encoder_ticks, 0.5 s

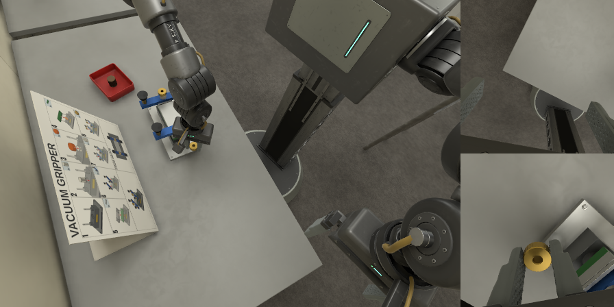R joints 95 8 -125 100 -55 0 -37, 477 -92 107, 0 0 -100, 60 -80 0, 27. L joints 138 33 -133 94 -74 37 141, 533 342 434, 0 0 -100, 0 -100 0, 110. Torso joints 842. Base. Camera 714 206 840, -38 -25 -89, -73 67 12
3132,2134,627,3182,1420,2045,1631,27,3613,2427,533,3123,1201,2469,3656,110,842,0,0,2048

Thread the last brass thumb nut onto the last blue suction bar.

3234,2197,592,3251,1445,2101,928,18,3612,2427,534,3124,1202,2468,3657,110,843,0,0,2048
